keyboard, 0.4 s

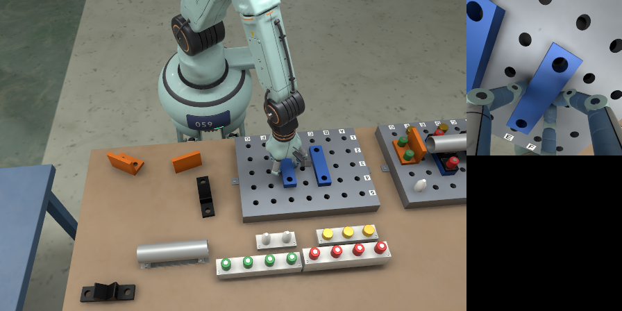R 119 899 613, 7 100 1, -99 7 -8, 27, tips 0 -32 146, 9 14 141, -8 14 141. Base. Camera 961, -2 81 59, 100 3 0

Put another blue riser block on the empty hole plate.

> f7 x15 index 0 -1 -1 middle -1 -1 -1
